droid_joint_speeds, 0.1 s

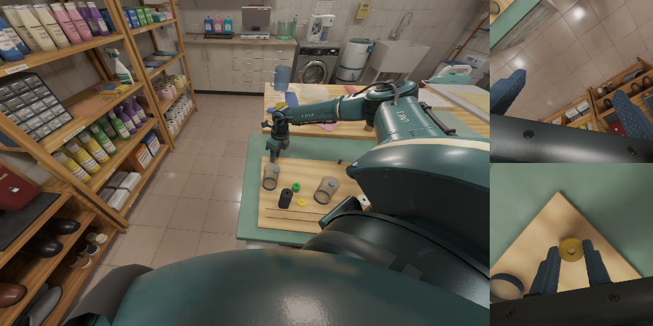R joints 86 64 -115 77 -85 61 -5, 466 -463 39, 1 0 -100, 30 -96 0, 29. L joints 150 3 -120 56 151 -108 47, 416 28 569, 0 0 -100, 0 100 0, 110. Torso joints 492. Base. Head -34 46. Camera 96 -46 561, 57 -39 -72, -57 -82 0

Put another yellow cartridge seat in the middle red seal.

[0.34, 0.42, 0.12, 0.31, -0.08, 0.43, -0.14, 0.75, -0.01, 0.00, 0.00, -0.01, 0.00, 0.00, -0.01, 0.00, 0.000, 0.000, 0.000, 0.00, 0.00, 0.00]
